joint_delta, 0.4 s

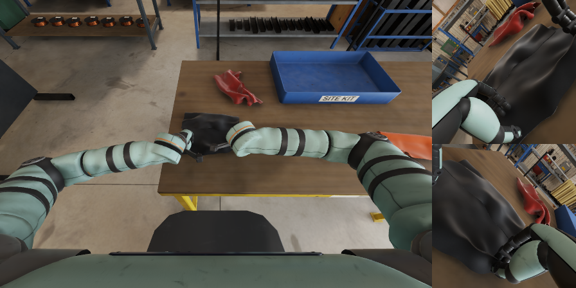R joints 54 36 -71 116 60 -111 127, 413 -61 26, -5 3 -100, 100 -8 -5, 1, tips 13 32 104, 17 45 105, 4 45 105. L joints 41 43 -64 122 42 -98 107, 415 99 16, 6 -2 -100, -99 8 -7, 27, tips 13 -20 105, 18 -60 105, 3 -58 105. Torso joints 302. Base. Head 0 55. Camera 99 0 556, 52 0 -86, 0 -100 0

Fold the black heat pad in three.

R500500500500500500500499t501511496i500493497m500496498 L504500507507513487502516t500508500i500493500m500492500
